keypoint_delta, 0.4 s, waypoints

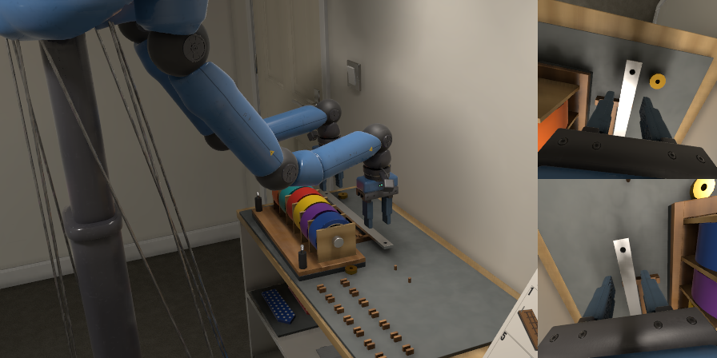R 232 736 1525, 0 100 0, -94 0 -34, 42. L 136 738 1792, 0 100 1, 94 0 34, 42. Base. Camera 814, -2 37 93, 100 7 0

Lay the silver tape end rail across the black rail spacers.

R501547499 L502546500 B500500500
